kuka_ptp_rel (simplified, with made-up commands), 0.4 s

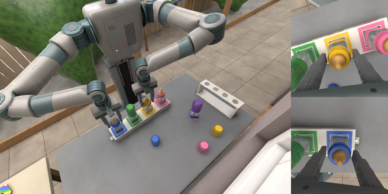R joints 74 59 -85 133 -103 89 78, 437 -278 133, -1 0 -100, -7 -100 0, 61. L joints 93 7 -107 117 85 -73 -75, 422 -56 133, 0 0 -100, 9 100 0, 61. Torso joints 762. Base. Camera 863 -262 760, -59 27 -76, 52 85 -10

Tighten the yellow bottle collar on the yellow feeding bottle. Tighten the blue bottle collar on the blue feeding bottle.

R: PTP_REL {A1 1.74, A2 -0.19, A3 -2.88, A4 -0.24, A5 -0.27, A6 -1.49, A7 -46.96}
L: PTP_REL {A1 -1.70, A2 0.38, A3 1.12, A4 -0.21, A5 -1.15, A6 -1.59, A7 47.57}
SET_torso({t1 4.0})
